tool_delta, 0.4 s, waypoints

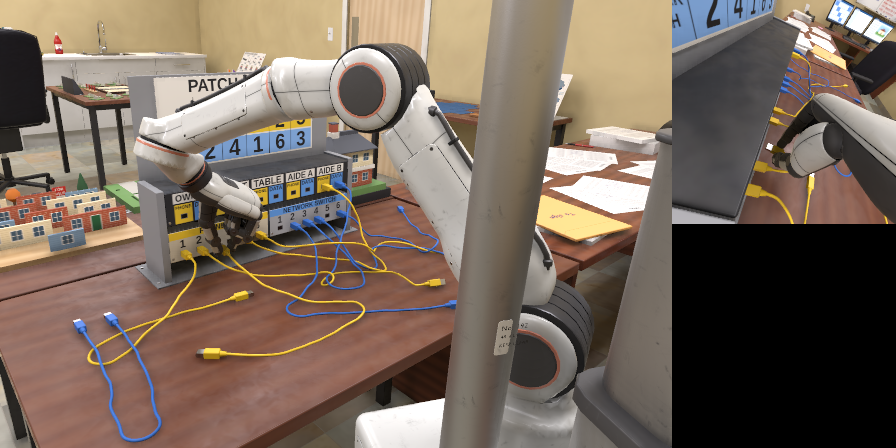R -218 432 1000, -14 97 21, 84 1 54, 2, tips 21 47 177, 23 78 179, 9 64 89, -14 62 79, -31 59 72. Base. Camera 508, 1 36 93, 100 -2 0

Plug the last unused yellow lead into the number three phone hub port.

R511498504502500493498t503513497i502488496m500501499r500500500l501500500 B500500500
